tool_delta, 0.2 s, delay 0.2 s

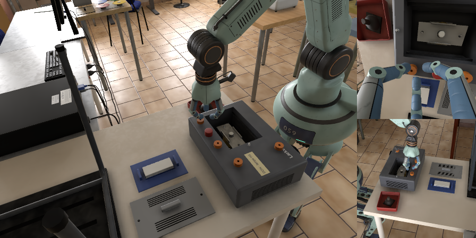R 48 513 617, 1 99 16, -7 16 -98, 25, tips 0 -21 145, 18 11 145, -17 10 145. Base. Camera 664, -6 65 76, 100 9 0

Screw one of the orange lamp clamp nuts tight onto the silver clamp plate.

R480496505505495469505t500498501i502501501m497502502
